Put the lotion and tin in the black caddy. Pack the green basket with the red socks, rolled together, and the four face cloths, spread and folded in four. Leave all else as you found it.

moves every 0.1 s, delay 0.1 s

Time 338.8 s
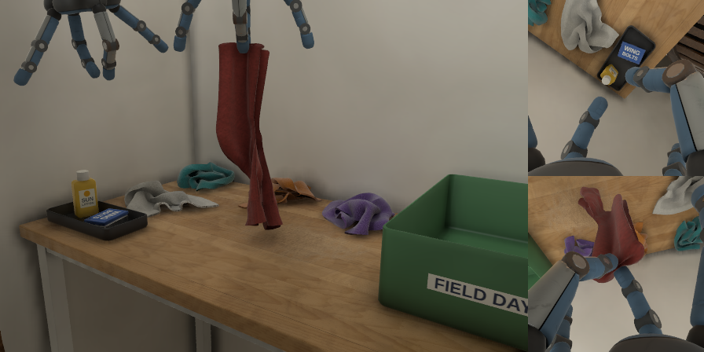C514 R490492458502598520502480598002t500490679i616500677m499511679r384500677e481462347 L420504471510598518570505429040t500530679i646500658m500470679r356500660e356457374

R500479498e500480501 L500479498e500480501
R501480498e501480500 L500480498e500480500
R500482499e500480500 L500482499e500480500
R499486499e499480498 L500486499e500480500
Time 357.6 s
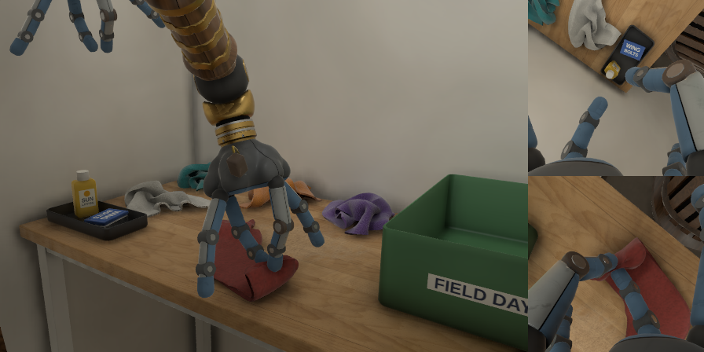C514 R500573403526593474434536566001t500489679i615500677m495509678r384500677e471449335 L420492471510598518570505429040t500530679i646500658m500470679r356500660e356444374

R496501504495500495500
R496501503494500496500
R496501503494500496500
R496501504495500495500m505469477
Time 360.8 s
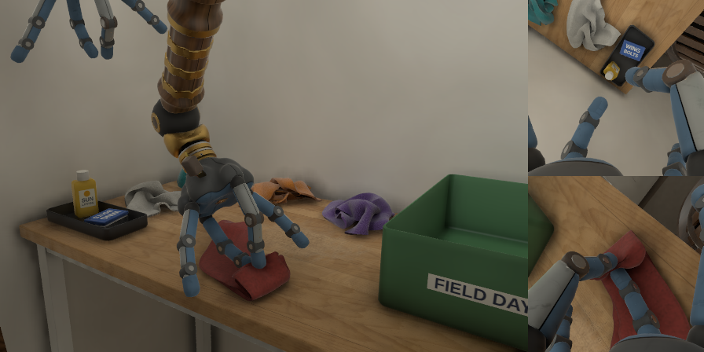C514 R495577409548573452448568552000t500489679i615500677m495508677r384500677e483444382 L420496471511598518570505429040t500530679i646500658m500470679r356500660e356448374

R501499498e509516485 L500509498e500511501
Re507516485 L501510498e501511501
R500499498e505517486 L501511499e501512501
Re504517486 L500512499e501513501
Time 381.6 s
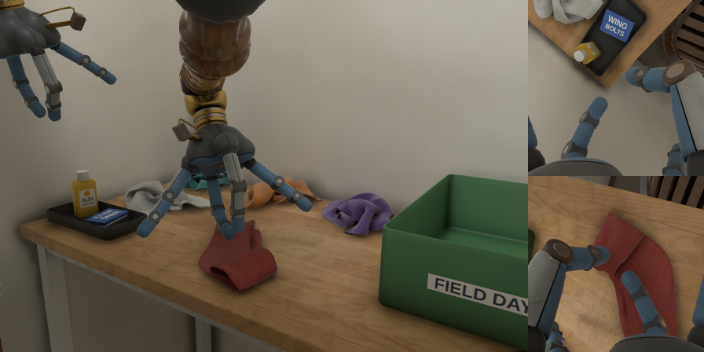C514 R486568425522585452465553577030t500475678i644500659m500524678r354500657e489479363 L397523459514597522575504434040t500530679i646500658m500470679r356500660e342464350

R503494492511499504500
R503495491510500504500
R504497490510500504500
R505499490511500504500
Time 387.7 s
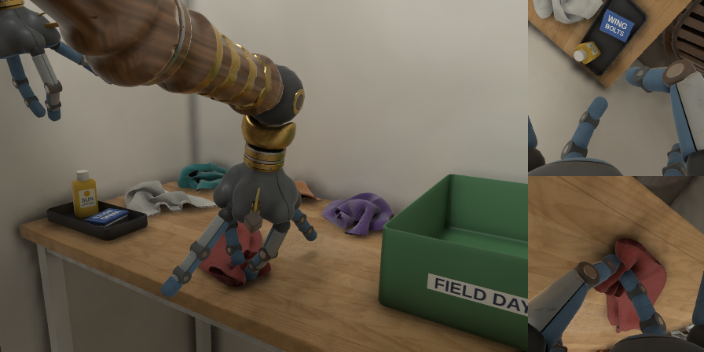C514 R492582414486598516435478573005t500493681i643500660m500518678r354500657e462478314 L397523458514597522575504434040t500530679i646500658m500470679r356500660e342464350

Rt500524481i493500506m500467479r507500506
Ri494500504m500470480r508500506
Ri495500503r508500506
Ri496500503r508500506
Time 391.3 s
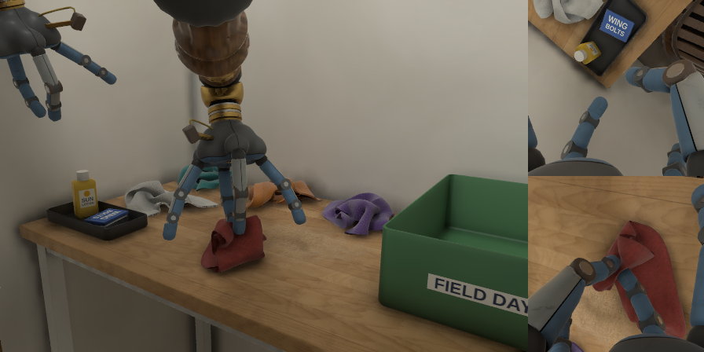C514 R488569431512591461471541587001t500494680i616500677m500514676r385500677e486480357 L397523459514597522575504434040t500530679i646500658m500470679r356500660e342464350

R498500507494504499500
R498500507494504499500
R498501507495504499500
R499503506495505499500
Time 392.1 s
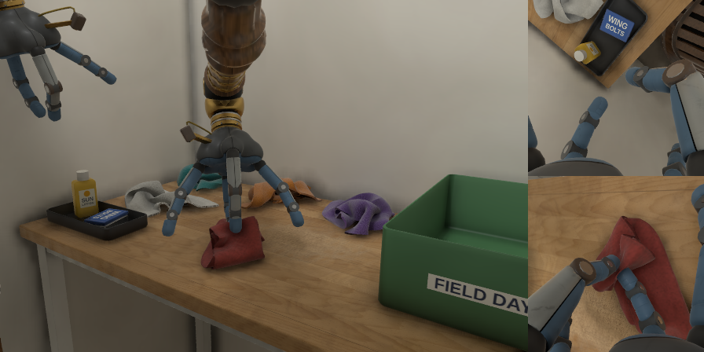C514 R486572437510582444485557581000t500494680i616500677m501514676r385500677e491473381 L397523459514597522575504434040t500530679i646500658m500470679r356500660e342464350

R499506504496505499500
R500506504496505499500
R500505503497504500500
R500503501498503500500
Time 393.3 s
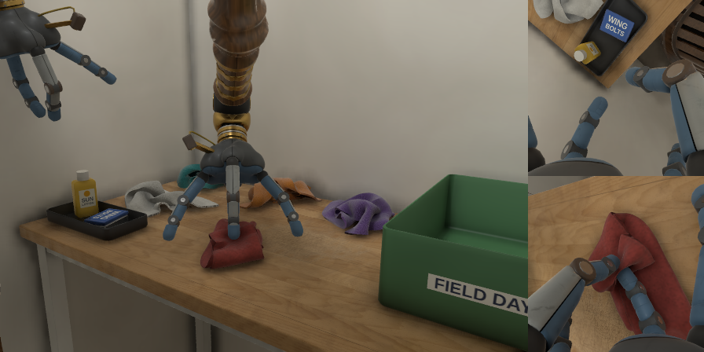C514 R485576439505577436495564577001t500493680i616500677m501513676r384500676e490464398 L397523459514597522575504434040t500530679i646500658m500470679r356500660e342464350

R500500500t500489499i521500486m499506503r479500487
R500499500t500490499i515500489m499508504r485500489
R500499500i510500492r492500494
Rt500499500m500502501
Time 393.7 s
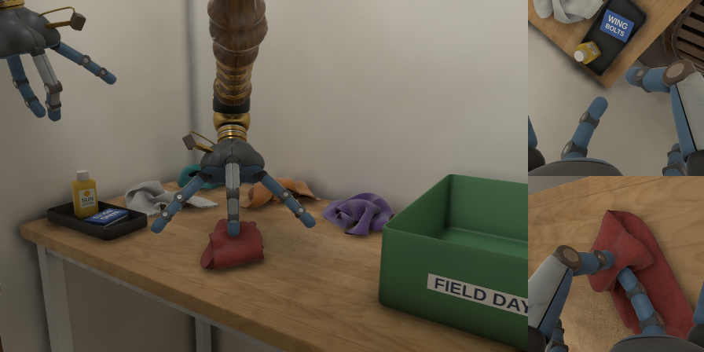C514 R485576440505577436495564577012t500484678i638500664m500516677r359500662e490464399 L397523459514597522575504434040t500530679i646500658m500470679r356500660e342464350

R500500500t500501501i502500498
hold
Rr498500498
Ri503500498
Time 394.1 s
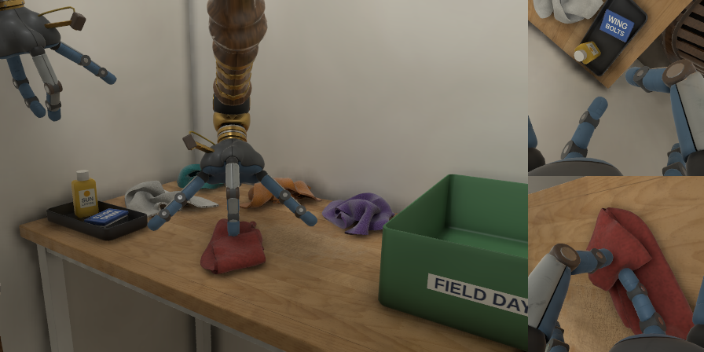C514 R485576440505577436495564577019t500481679i644500659m500519679r356500659e489463400 L397523459514597522575504434040t500530679i646500658m500470679r356500660e342464350

hold
R500498499t500497500i502500498m500502500
R500496501501500500500t500494500m500505500
R500492503503500500500t500495500m500505500
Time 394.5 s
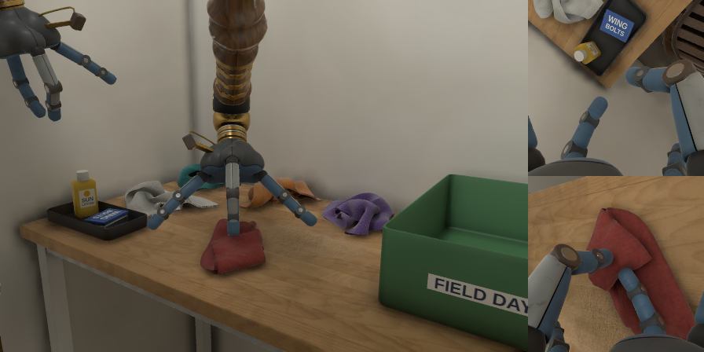C514 R485576441505577436495564577019t500480679i646500657m500519679r356500659e489463400 L397523459514597522575504434040t500530679i646500658m500470679r356500660e342464350

R500488505505500501500
R501485506506500501500
R501486503507500500500
R500489499509500500500e507515469
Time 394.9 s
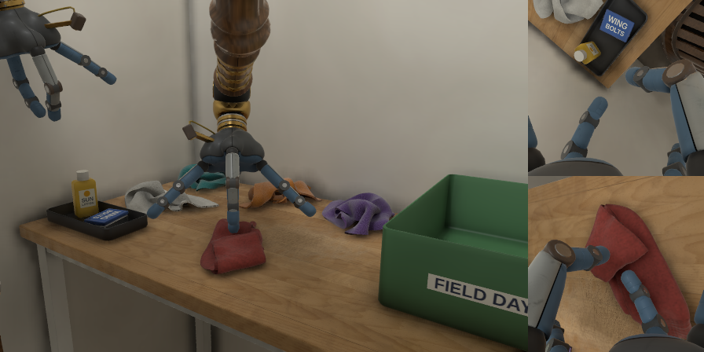C514 R485571444504581442494558581029t500475679i646500657m500524679r356500659e492468392 L397523459514597522575504434040t500530679i646500658m500470679r356500660e342464350

R500492495510500501500e504516464
R501494492510500501500
R501494491510500501500
R500494492510500500500
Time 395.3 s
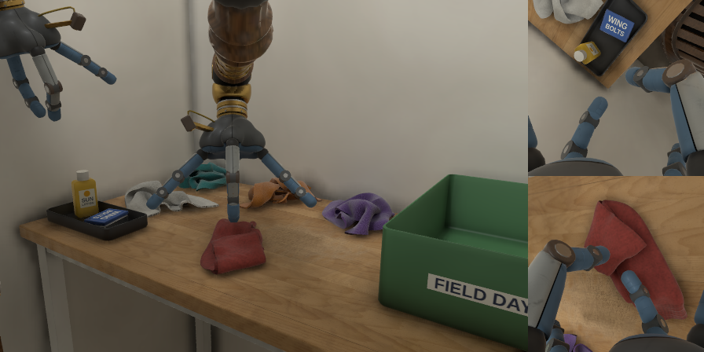C514 R485568443503589455494545589029t500475679i646500657m500524679r356500659e493475376 L397523459514597522575504434040t500530679i646500658m500470679r356500660e342464350

R500495491510500500500
R501497491511500500500
R501498490511500500500
R500499487510500501500
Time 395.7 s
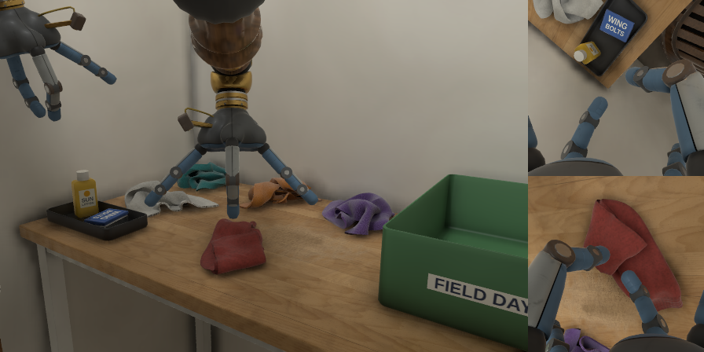C514 R485566440502595470494530595029t500475679i646500657m500524679r356500659e488480359 L397523459514597522575504434040t500530679i646500658m500470679r356500660e342464350

R500500486511500501500
R501500487511500500500
R501500487511500500500
R501501487511500500500
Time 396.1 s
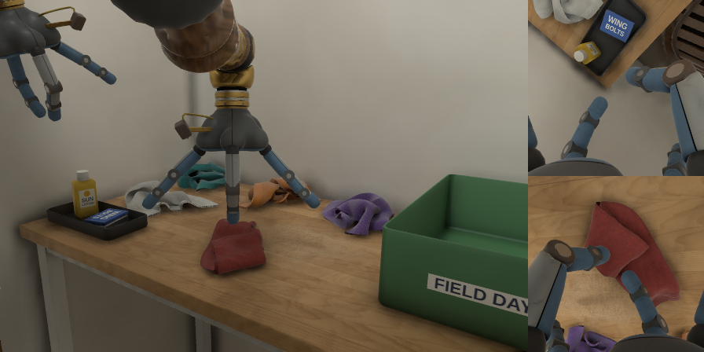C514 R485566436500599486493514599029t500475679i646500657m500524679r356500659e479482342 L397523459514597522575504434040t500530679i646500658m500470679r356500660e342464350

R501501487511500500500
R500500487510500500500
R500500488510500500500
R501501489509500500500
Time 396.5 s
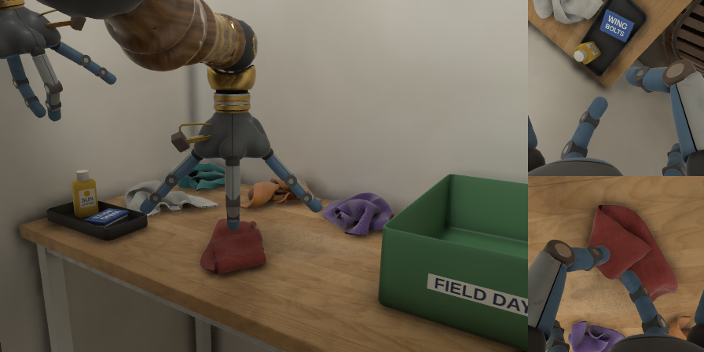C514 R486566431499600502493498600029t500475679i646500657m500524679r356500659e469481328 L397523459514597522575504434040t500530679i646500658m500470679r356500660e342464350

R501501491507500500500
R501500494505501500500
hold
hold
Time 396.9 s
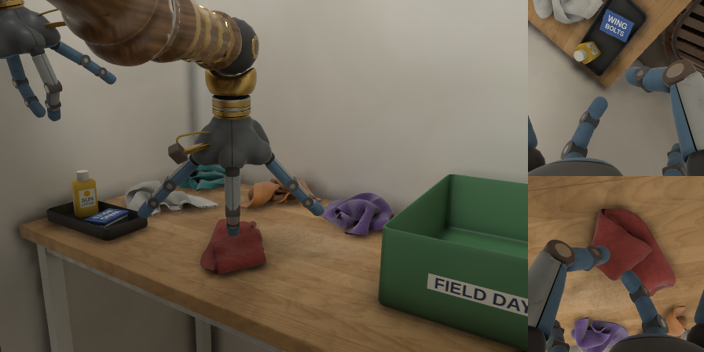C514 R486566428499599513494487599029t500475679i646500657m500524679r356500659e463479319 L397523459514597522575504434040t500530679i646500658m500470679r356500660e342464350

hold
R500501498501498500500t500498500m500503500
R500503497501497500500t500494500m500506500
R501505497501496500500
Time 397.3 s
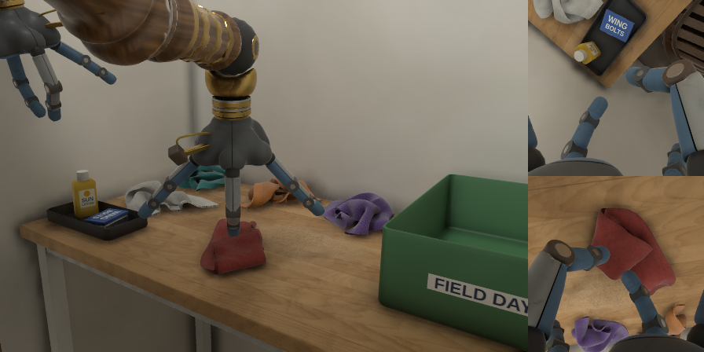C514 R486566428499599514493486599030t500475679i646500657m500525679r356500659e463479318 L397523459514597522575504434040t500530679i646500658m500470679r356500660e342464350

R502506497502495500500
R502506495502494500500
R502507495502493500500
R501508495502493500500
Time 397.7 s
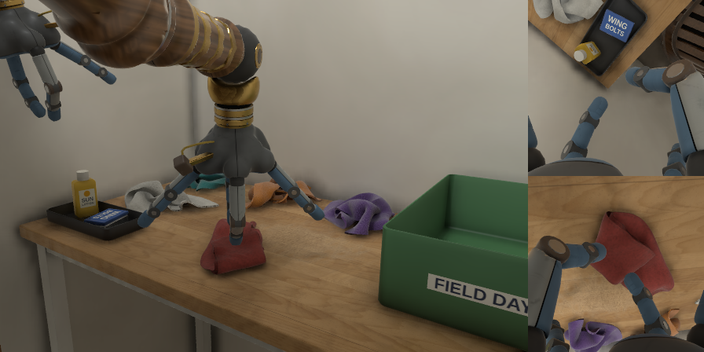C514 R487569426497599516485484598041t500470679i646500657m500530679r356500659e463479316 L397523459514597522575504434040t500530679i646500658m500470679r356500660e342464350

R501509494502493501500
R501509494502493501500
R501508495502494500500
R502509496502495500500
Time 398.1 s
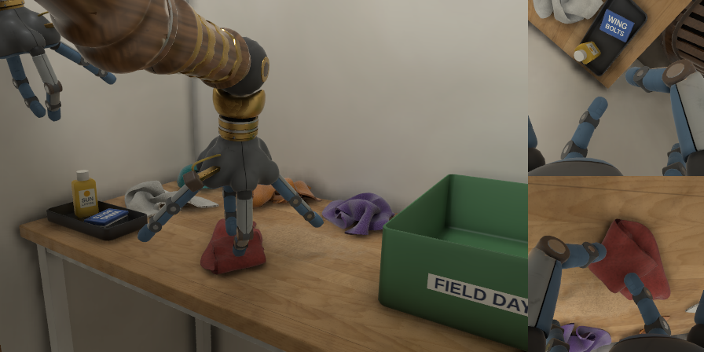C514 R487573424494598519474481595041t500469679i646500657m500530679r356500659e463478315 L397523459514597522575504434040t500530679i646500658m500470679r356500660e342464350

R501511497501496500500
R500512499
R500512499
R500510499
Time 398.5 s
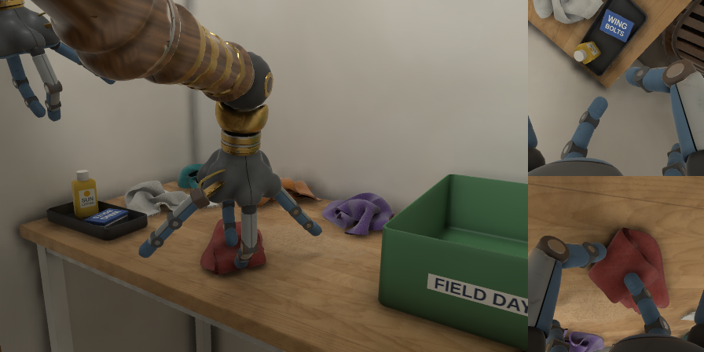C514 R487578423494598520469479593041t500469679i646500657m500530679r356500659e463478314 L397523459514597522575504434040t500530679i646500658m500470679r356500660e342464350

R501507500
R500504499
hold
R500500499m500501500
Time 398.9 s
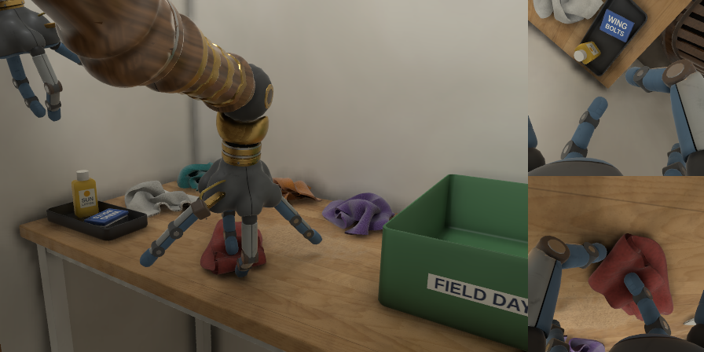C514 R488581423494598520469479593040t500470679i646500657m500530679r356500659e464479315 L397523459514597522575504434040t500530679i646500658m500470679r356500660e342464350

hold
Rt500502500m500497500r498500498
R500500501t500505500m500495500
R499501502
R499501502t500505500m500495500
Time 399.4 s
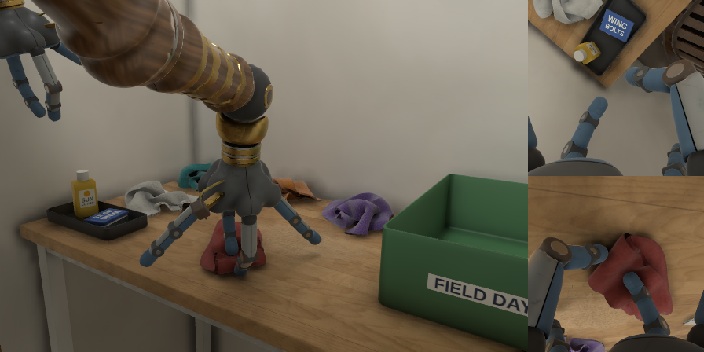C514 R487581424494598520469479593036t500472679i646500657m500528679r357500660e464479315 L397523459514597522575504434040t500530679i646500658m500470679r356500660e342464350

R499500502t500505500m500495500
R499500502t500505500m500495500
R500501502t500505500m500495500
R500501502t500505500m500495500
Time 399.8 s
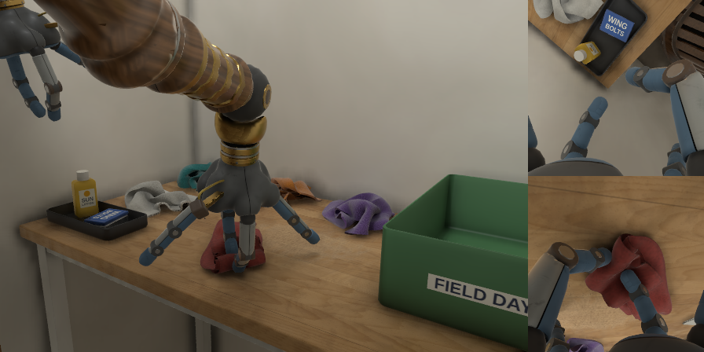C514 R487582425494598520469479593023t500480679i646500657m500522679r357500660e464479316 L397523459514597522575504434040t500530679i646500658m500470679r356500660e342464350

R499501502t500505500m500495500
R499501502t500505500m500495500
R499501502t500505500m500495500
R499502502t500505500m500495500
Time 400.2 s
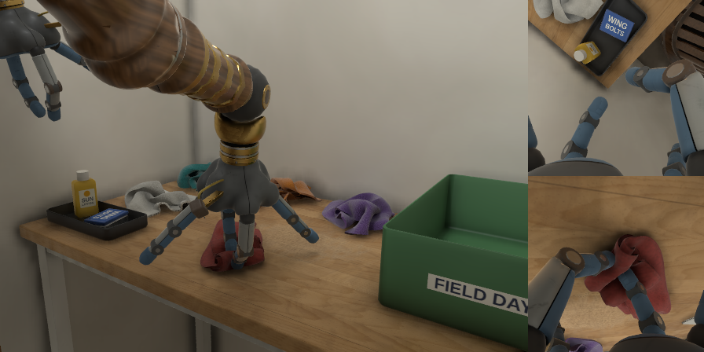C514 R487582426494598520469479593011t500485679i646500657m500516679r357500660e465479317 L397523459514597522575504434040t500530679i646500658m500470679r356500660e342464350

R499502502t500506500m500495500
R499502502t500507499m500499500
Rt500507496i499500501m500493496
R499503501t500516490i494500505m500479488r501500500
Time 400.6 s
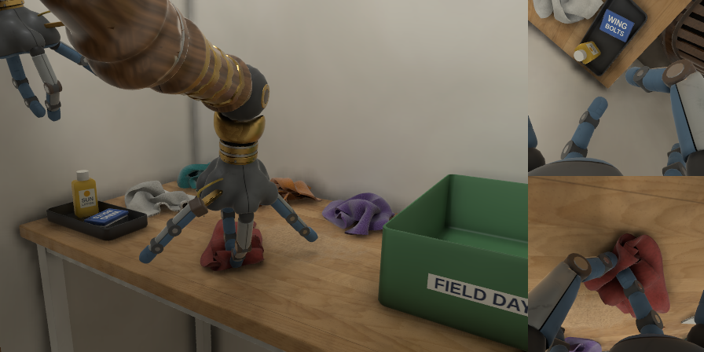C514 R486581427494598520469479593005t500489681i646500657m500514680r357500660e465479318 L397523458514597522575504434040t500530679i646500658m500470679r356500660e342464350

Rt500523485i493500506m500468479r504500504
Rt500525483i492500506m501465476r507500506
Ri492500506r507500505
Ri492500506r507500505
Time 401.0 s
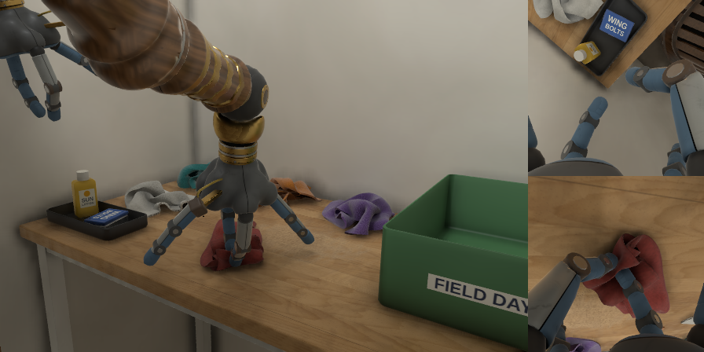C514 R486582427494598520469479593003t500490680i640500663m499512679r362500664e466479318 L397523459514597522575504434040t500530679i646500658m500470679r356500660e342464350

Ri492500505r507500505
Ri492500505r507500505
Ri492500505r505500503
Ri492500505r501500501
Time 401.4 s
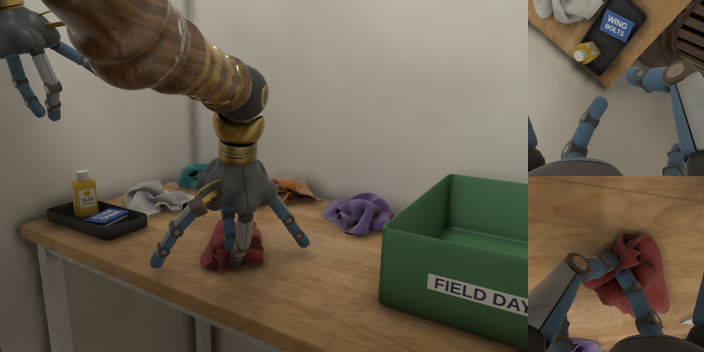C514 R486582427494598520469479593002t500489680i628500670m499512679r371500671e466479318 L397523459514597522575504434040t500530679i646500658m500470679r356500660e342464350

Ri491500505r499500499
Ri493500504
R500500500498500500500i495500502
R500498502497501499500i496500501
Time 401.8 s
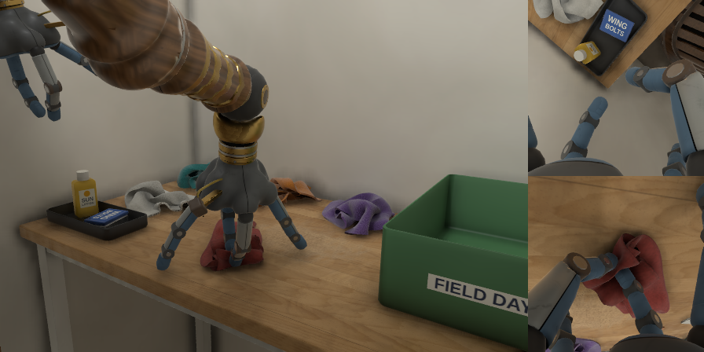C514 R486582427494598520469479593002t500489680i620500675m499512679r375500674e466479318 L397523459514597522575504434040t500530679i646500658m500470679r356500660e342464350

R500496503496502499500
R500494504494503499500
R500492505493503498500
R500491504493503498500
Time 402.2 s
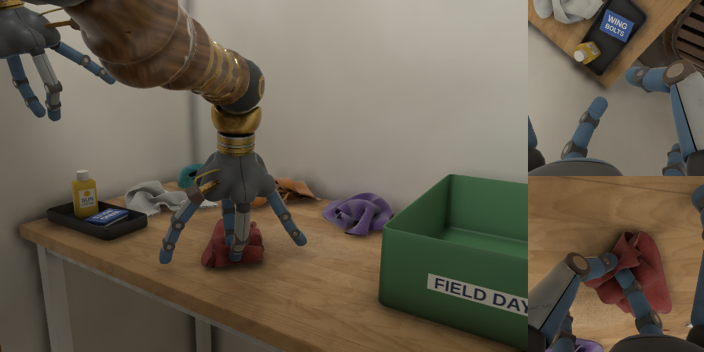C514 R486579429496599513472487595002t500489680i616500677m499511679r376500674e467480322 L397523459514597522575504434040t500530679i646500658m500470679r356500660e342464350

R500491505494503499500
R500491504494503499500
R500491504493503498500
R500491505493503498500
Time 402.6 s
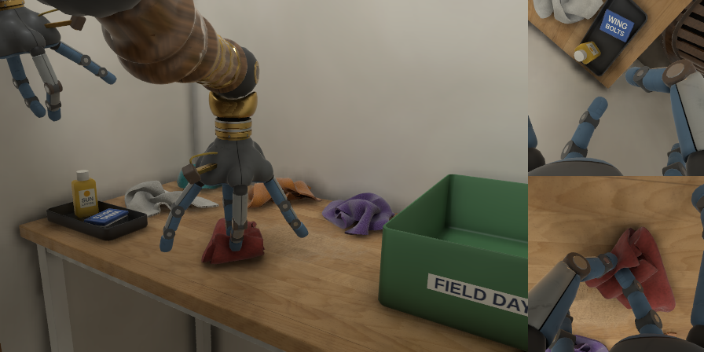C514 R486575431499600503476496597002t500489680i616500677m500511678r376500674e471481327 L397523459514597522575504434040t500530679i646500658m500470679r356500660e342464350

R500492506493503499500
R500493507493502499500
R501494509493502499500m500468476
R500494509493503499500
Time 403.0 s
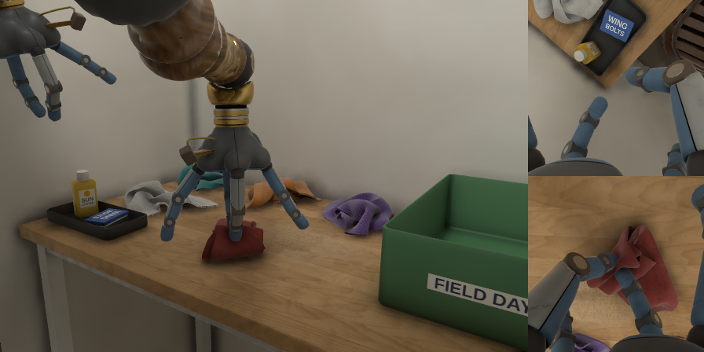C514 R486572434501600493480507598002t500489680i616500677m500511678r376500674e475482335 L397523459514597522575504434040t500530679i646500658m500470679r356500660e342464350

R500494509494503499500
R500494509494503500500
R500494510493503500500
R500494510493503499500
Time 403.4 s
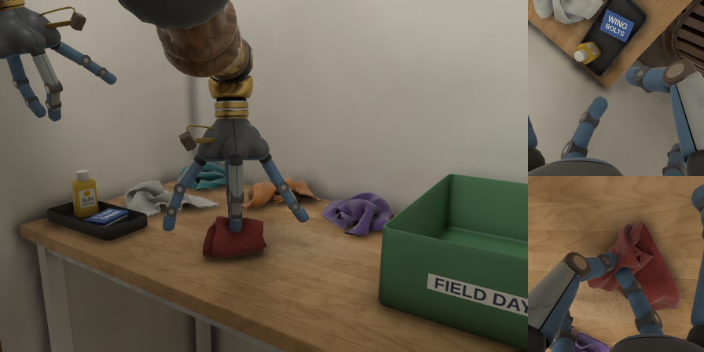C514 R486570438502599483485517597002t500489680i616500677m500510678r376500674e481482346 L397523459514597522575504434040t500530679i646500658m500470679r356500660e342464350

R500494509493503499500m500468477
R500495509494503500500
R501497509494503500500
R501499509493503500500
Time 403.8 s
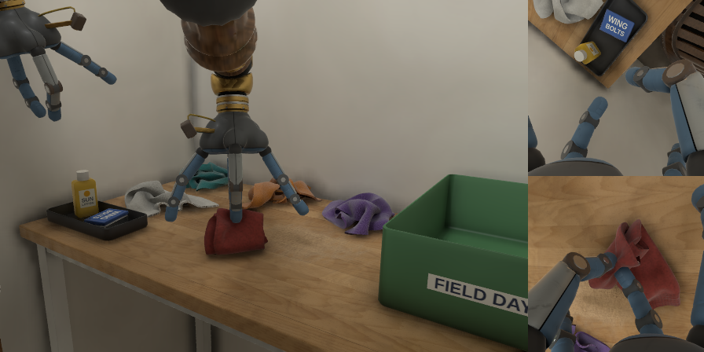C514 R486568442503596473490527596002t500488680i616500677m500510678r376500674e487480358 L397523459514597522575504434040t500530679i646500658m500470679r356500660e342464350

R501499509493503500500
R501500509494503500500
R500500510494503500500
R501500510494503500500
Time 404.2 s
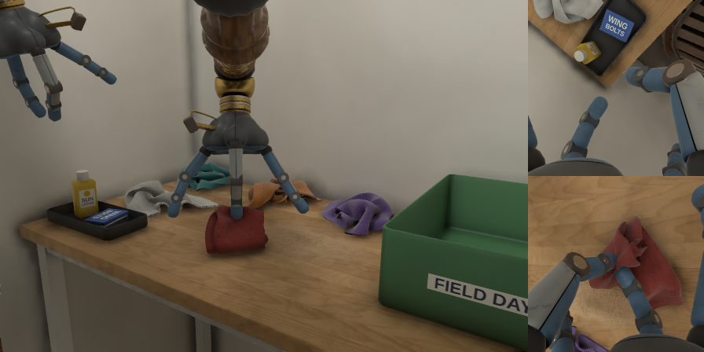C514 R486568446502593464494536593002t500488680i616500677m500510678r376500674e491477370 L397523459514597522575504434040t500530679i646500658m500470679r356500660e342464350

R501500509494503500500
R501501509494503500500
R501501509494504500500
R501503508494504500500
